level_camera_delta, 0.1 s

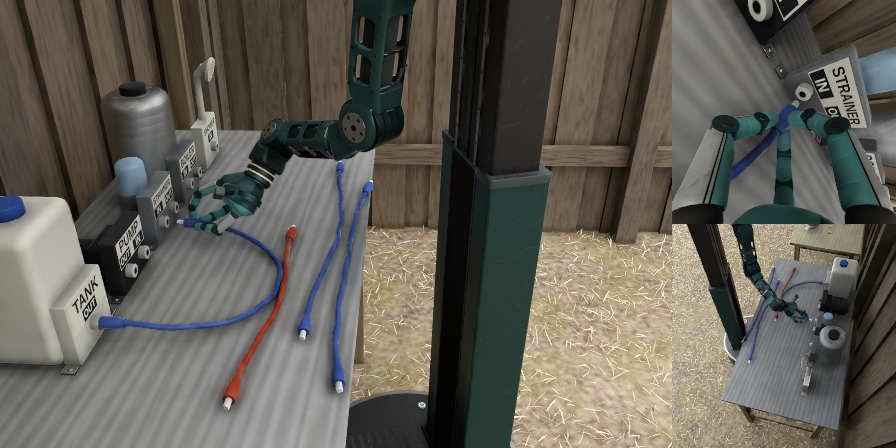R -304 640 1163, -83 56 8, -19 -42 89, 15, tips 0 -16 151, 12 7 151, -15 9 151. Base. Camera 686, -1 49 87, 100 3 0

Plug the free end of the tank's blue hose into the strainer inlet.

R497500501500500500485t500508496i500499500m507491495
